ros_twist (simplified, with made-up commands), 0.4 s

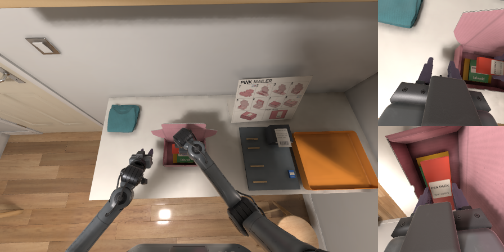R 399 24 115, 0 -1 -100, 100 0 0, 53. L 371 224 155, 61 0 -79, 0 -100 0, 39. Base. Head 0 69. Camera 216 0 932, 36 0 -93, 0 -100 0

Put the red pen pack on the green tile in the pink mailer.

right_twist: {linear: {x: 0.002, y: 0.002, z: -0.020}, angular: {x: 0.00, y: 0.00, z: 0.00}}
right_gripper: {position: 0.042}
left_twist: {linear: {x: 0.000, y: 0.000, z: 0.000}, angular: {x: 0.00, y: 0.00, z: 0.00}}
left_gripper: {position: 0.039}
cmd_vel: {linear: {x: 0.000, y: 0.000}, angular: {z: 0.000}}
head: {pan: 0.00, tilt: 0.00}
